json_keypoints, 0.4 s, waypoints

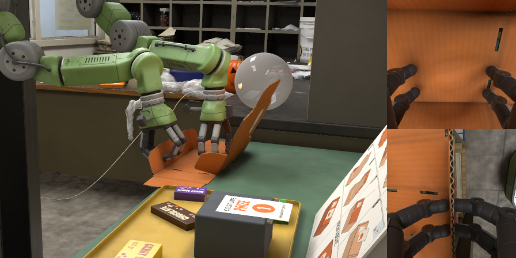R 487 -74 15, 26 0 -97, -97 3 -26, 0, tips 18 -8 130, 18 7 130, -18 8 131, -18 -8 130. L 586 45 18, 7 0 -100, 3 100 0, 93, tips 19 54 147, 18 -54 146, -18 -54 146, -18 54 147. Base. Camera 935 -1198 369, -31 93 -22, 95 32 3
{"right": {"points": [456.0, -73.6, 130.8, 496.8, -74.5, 17.5, 477.5, -73.9, 12.3], "thumb": [18.4, -8.1, 130.0], "index": [18.4, 7.4, 130.2], "middle": [-18.4, 7.6, 130.6], "ring": [-18.4, -8.0, 130.2]}, "left": {"points": [577.5, 45.0, 137.6, 587.4, 101.1, 18.0, 583.7, -11.5, 17.9], "thumb": [18.6, 54.2, 146.8], "index": [18.4, -54.5, 145.8], "middle": [-18.4, -54.1, 146.2], "ring": [-18.4, 54.5, 147.1]}, "base": [0.0, 0.0, 0.000]}

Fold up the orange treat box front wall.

{"right": {"points": [454.9, -78.1, 167.4, 497.4, -78.0, 54.2, 467.2, -77.4, 47.1], "thumb": [18.4, -15.3, 130.2], "index": [18.4, 14.8, 130.5], "middle": [-18.4, 14.9, 130.8], "ring": [-18.4, -15.1, 130.3]}, "left": {"points": [576.1, 43.3, 129.0, 586.1, 101.7, 10.5, 582.8, -10.7, 8.2], "thumb": [18.1, 53.6, 146.7], "index": [18.4, -53.5, 147.8], "middle": [-18.4, -54.5, 146.0], "ring": [-18.4, 53.8, 147.1]}, "base": [0.2, -0.1, 0.000]}
